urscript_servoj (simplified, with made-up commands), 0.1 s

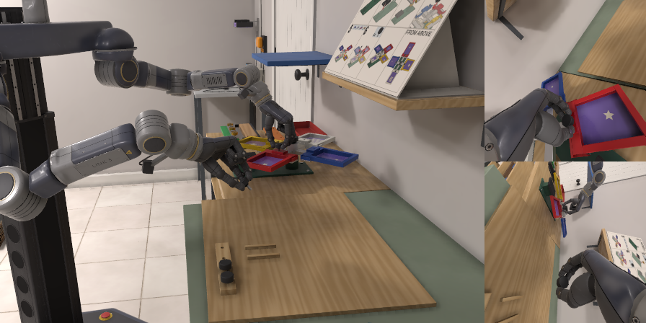R joints 18 57 -51 72 77 -55 -85, 630 34 157, 64 28 -72, -21 96 19, 18, tips 15 30 124, 24 62 126, 7 63 125, -10 43 56, -22 42 51. L joints 88 76 -83 90 69 -61 12, 483 484 111, -1 -1 -100, -99 -17 1, 18, tips 15 -30 124, 24 -63 125, 6 -63 125, -10 -41 57, -22 -41 51. Torso joints 535. Base. Camera 1159 -792 517, -51 80 -31, 85 53 -2
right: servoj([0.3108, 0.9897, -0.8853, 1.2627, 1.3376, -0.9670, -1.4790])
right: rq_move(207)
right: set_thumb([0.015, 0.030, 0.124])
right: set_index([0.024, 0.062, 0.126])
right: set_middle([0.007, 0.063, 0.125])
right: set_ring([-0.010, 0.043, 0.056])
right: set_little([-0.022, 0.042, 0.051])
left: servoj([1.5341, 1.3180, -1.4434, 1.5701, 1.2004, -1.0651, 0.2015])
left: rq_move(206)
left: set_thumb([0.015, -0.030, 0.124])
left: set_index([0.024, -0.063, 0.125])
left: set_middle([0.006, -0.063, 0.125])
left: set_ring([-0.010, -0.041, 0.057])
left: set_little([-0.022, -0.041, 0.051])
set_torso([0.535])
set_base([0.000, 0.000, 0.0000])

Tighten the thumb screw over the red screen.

right: servoj([0.3101, 0.9908, -0.8852, 1.2617, 1.3375, -0.9672, -1.4784])
right: rq_move(245)
right: set_thumb([0.017, 0.044, 0.120])
right: set_index([0.023, 0.054, 0.123])
right: set_middle([0.006, 0.059, 0.124])
right: set_little([-0.021, 0.041, 0.051])
left: servoj([1.5114, 1.3032, -1.3847, 1.4172, 1.4995, -1.0993, -0.3722])
left: rq_move(245)
left: set_thumb([0.016, -0.042, 0.121])
left: set_index([0.023, -0.056, 0.123])
left: set_middle([0.006, -0.057, 0.123])
left: set_ring([-0.011, -0.042, 0.056])
left: set_little([-0.021, -0.042, 0.051])
set_base([0.000, 0.000, -0.0003])
